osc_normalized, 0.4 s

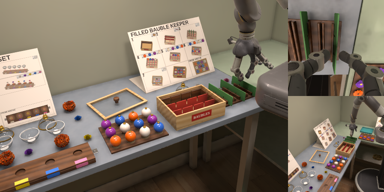R 429 -218 889, -2 -9 -100, -20 -98 9, 16, tips 0 -23 176, 30 121 161, 0 16 178, -30 121 160. Base. Camera -213 811 1455, 70 -51 -49, -62 -78 -7

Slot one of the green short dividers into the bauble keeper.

[-0.001, -0.002, -0.020, 0.000, 0.000, 0.000, 1.00, 0.000, 0.030, -0.013, 0.000, -0.009, 0.009, 0.000, -0.026, -0.013, 0.000, -0.008, 0.005, 0.000, 0.000, 0.000]
